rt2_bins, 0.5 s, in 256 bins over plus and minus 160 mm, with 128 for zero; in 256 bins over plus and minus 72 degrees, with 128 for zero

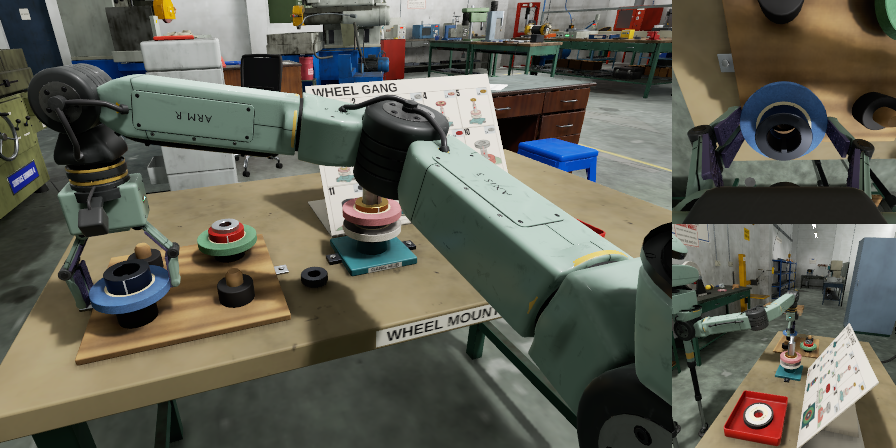R 741 287 52, 0 -1 -100, -18 -98 1, 99. Base. Camera 188 247 359, 81 -40 -42, -45 -89 -3

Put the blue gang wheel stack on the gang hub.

0 130 82 181 128 128 128 63 128 128 128
